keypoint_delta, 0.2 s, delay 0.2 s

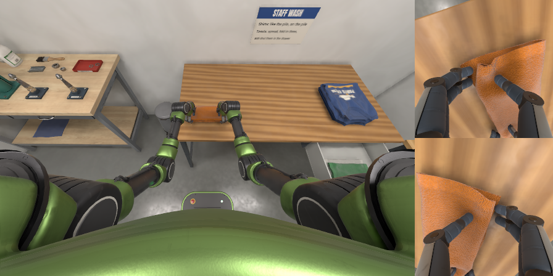R 97 818 576, -3 100 8, 39 9 -92, 38, tips 0 -28 145, 12 27 146, -12 27 147. L -109 817 579, 5 99 12, 39 -13 91, 37, tips 0 27 145, 12 -27 146, -12 -27 146. Base. Head 0 63. Camera 1663, 0 89 45, 100 0 0

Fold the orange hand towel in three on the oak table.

R499501502513502470483496539t500526491i500478494m500478494 L501501502492501484511497527t500484495i500513497m500513497 B500500500
